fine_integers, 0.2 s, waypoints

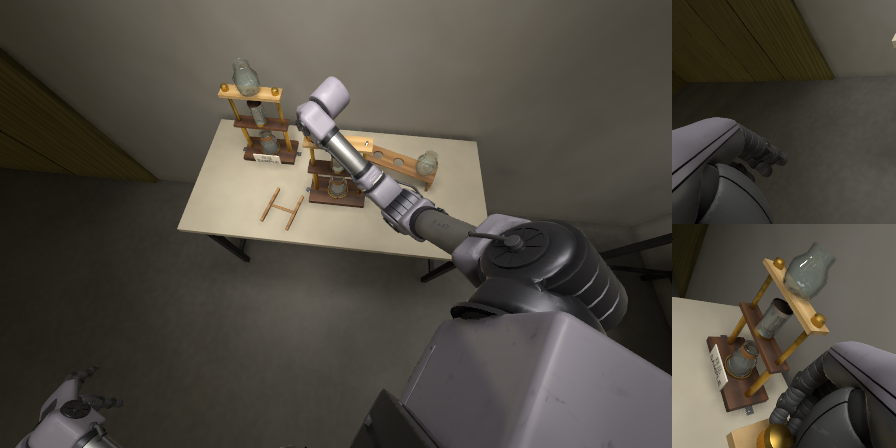R 595 -450 340, 0 0 -100, 94 -34 0, 21, tips 15 27 125, 22 64 125, 5 61 126, -12 60 122, -32 66 110. L 592 425 195, 0 0 -100, -100 0 0, 96, tips 15 12 123, 26 -105 124, 5 -106 125, -16 -106 122, -40 -102 103. Base. Camera 195 -47 932, 23 -32 -92, -81 -59 0
59523,-44958,33969,25741,17983,27,2073,1518,2670,12478,2194,6370,12536,500,6116,12602,-1193,6018,12184,-3207,6618,10980,59249,42467,19474,-22215,22214,-1,9600,1503,1198,12309,2592,-10543,12444,500,-10619,12530,-1612,-10634,12168,-3972,-10202,10319,0,0,0

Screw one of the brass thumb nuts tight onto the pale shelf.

59516,-44955,33953,25743,17985,24,507,1618,3870,12078,2194,5870,12336,500,5816,12402,-1208,5675,12182,-3007,5918,10880,59245,42472,19474,-22214,22214,0,9600,1500,1194,12310,2592,-10540,12445,500,-10616,12531,-1612,-10633,12168,-3972,-10201,10319,3,-1,0
